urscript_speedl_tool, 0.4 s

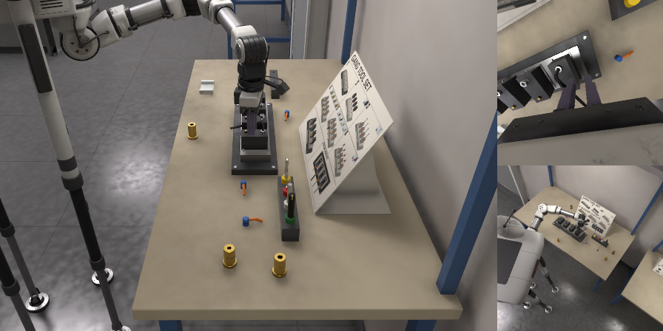R 7 625 1067, 1 100 1, -15 1 -99, 19. Base. Camera 1610, 0 57 82, 100 0 0

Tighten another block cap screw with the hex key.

speedl(in_tool([-0.023, -0.022, -0.036, -0.02, 0.01, -0.04]), a=5)
rq_move(211)
set_base([0.000, 0.000, 0.000])
